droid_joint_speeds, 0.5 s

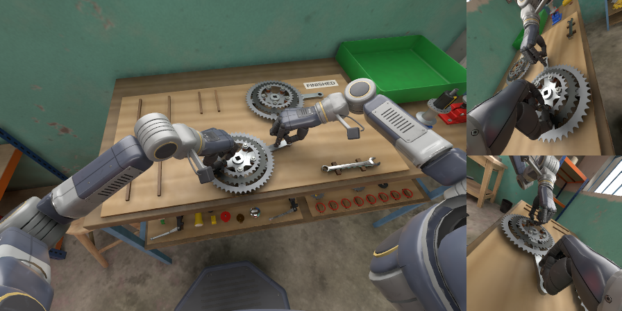R joints 66 67 -89 80 124 -72 -75, 461 -201 30, -3 35 -94, 18 92 34, 0, tips 21 44 81, 17 50 125, 6 44 74, -10 40 66, -23 39 60. L joints 32 52 -79 109 50 -69 8, 417 -31 36, 4 -6 -100, -51 86 -8, 5, tips 18 -33 105, 18 -62 107, 7 -43 73, -10 -40 66, -21 -39 59. Torso joints 508. Base. Camera 101 -12 537, 55 -8 -83, -15 -99 0

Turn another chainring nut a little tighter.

[0.00, 0.00, 0.00, 0.00, 0.00, 0.00, 0.00, 1.00, 0.000, 0.000, 0.000, 0.000, 0.000, 0.000, 0.000, 0.000, 0.000, 0.000, 0.000, 0.000, 0.000, 0.000, 0.000, 0.01, -0.02, -0.02, -0.01, -0.01, 0.02, -0.01, 1.00, 0.001, -0.011, -0.005, 0.004, 0.015, -0.005, 0.000, 0.002, -0.010, 0.000, -0.002, -0.010, 0.001, -0.004, -0.009, 0.000, 0.000, 0.000, 0.000]
